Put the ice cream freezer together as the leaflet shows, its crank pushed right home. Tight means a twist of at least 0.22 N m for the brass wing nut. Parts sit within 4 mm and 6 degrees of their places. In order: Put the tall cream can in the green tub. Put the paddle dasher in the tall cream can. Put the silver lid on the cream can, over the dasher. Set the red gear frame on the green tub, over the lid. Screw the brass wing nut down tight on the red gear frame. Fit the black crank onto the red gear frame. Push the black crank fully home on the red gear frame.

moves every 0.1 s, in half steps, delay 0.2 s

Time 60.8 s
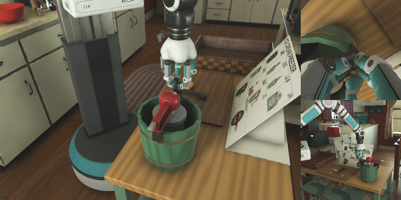C535 R519590401500600500585500448014t500491646i510495648m511514647r490515647l488497646e474459462

R501496502500602498500
R500496500500602498500
R500496500500602500500
R500496500500602500500
R500496498500602498500
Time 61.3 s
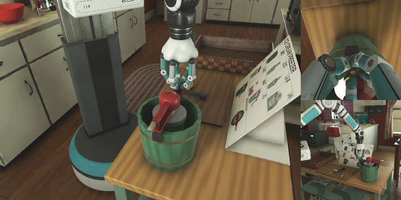C535 R520590401500600500504500400014t500491646i510495648m511514647r490515647l488497646e474459462

R499496498499602498500
R499496498498602500500
R499496498500602500500
R497496497500602498500
R497496497500602500500
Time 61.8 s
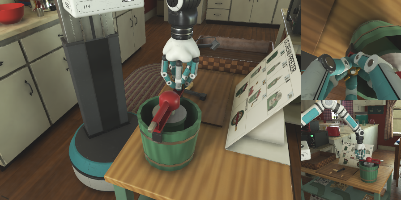C535 R521590401500600499420499440014t500491646i511495648m511514647r490515647l488497646e475459462

R496496499500600500500i483507489r508487492l513505493
R494496499498600500500t500505497i492503495m495494496r504494496l506502496
R494496499498602500500t500499500i500500499m500499500r500499500l500499500
R494496499500586500500i501500500m500501500r500501500
R496498501500546500500m500501500r499501500l499500500
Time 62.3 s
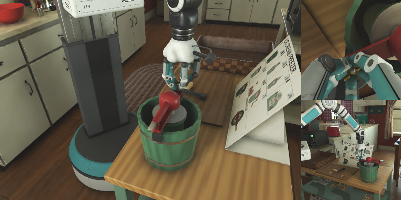C535 R521590400500600500405500532014t500491646i511495648m511514647r490515647l488496647e475460461

R496498501t500500499i501501499
Rt500499499m501501499r499501499l499500499
R496498501500500500500t500495500i505500499m503505500r497504500l495499500
Rt500490501i512499499m505507500r495507500l491497500
Rt500487500i516498497m506509500r493508500l489496500
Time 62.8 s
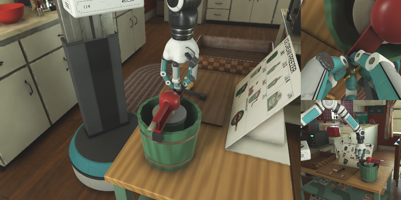C535 R521590399500600499426500567018t500488646i513493648m512516647r489517647l486496647e475460461

Rt500487500i520498497m506509500r493509500l489496500
R498498501t500490500i518498497
Ri506499501r497503500
R497498503500484500500t500498500i498500502m500501500r499500500
R495498505500444500500i494501502m499499500r501499500
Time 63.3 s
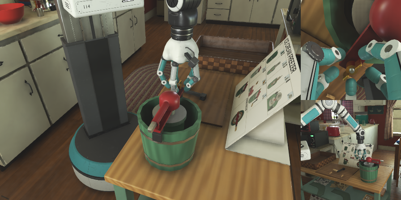C535 R520590399500600499426500567046t500472646i531491644m519526647r481527646l474491646e475460461

R492498506500412500500m499498500r502498500
R493498504500400500500m498497500r502498500
R496498501500398500500r502498500
R498498500500398500500
R498498501500398500500
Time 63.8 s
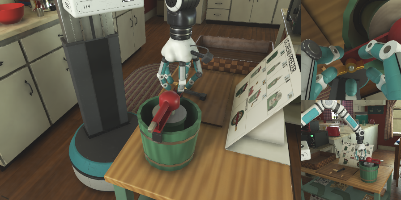C535 R520590400500600499401500515046t500470646i529491646m519526647r481526646l472491646e474459462

R498498501500398500500r500499500
R498496501502398500500
R498498500502398500500
R498498500500400500500
R498498501500400500500
